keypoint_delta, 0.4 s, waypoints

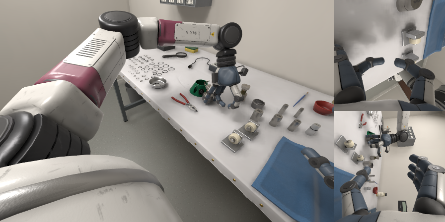R 278 185 144, -14 6 99, -1 -100 6, 90, tips 0 -54 145, 23 53 146, 0 53 147, -23 53 147. L 220 329 389, 14 90 -40, 31 -43 -85, 20, tips 0 20 129, 23 -101 131, 0 -18 131, -23 -102 129. Camera 384, 0 66 75, 100 0 0

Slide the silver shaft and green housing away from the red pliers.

R500500500500505500500496500t500500500i500500501m500500501r500500500 L502501510500501505502497497t500501500i500498498m500499500r500500501
